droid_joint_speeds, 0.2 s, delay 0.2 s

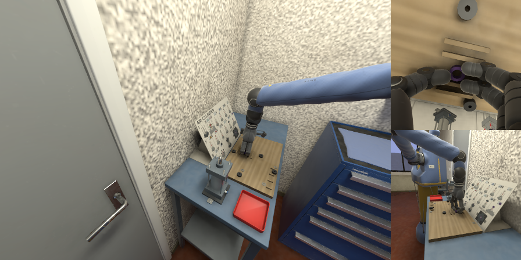R joints 110 26 -124 92 -64 17 -13, 842 -155 27, 1 0 -100, -98 20 -1, 14, tips 0 -19 158, 15 18 159, -15 18 159. Torso joints 634. Base. Camera 145 13 619, 81 17 -56, 20 -98 0

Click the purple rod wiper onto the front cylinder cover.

[0.03, 0.01, 0.01, 0.01, -0.02, 0.02, 0.00, 1.00, 0.000, 0.000, 0.000, 0.000, 0.000, 0.000, 0.000, 0.000, 0.000, 0.001, 0.000, 0.000, 0.00]
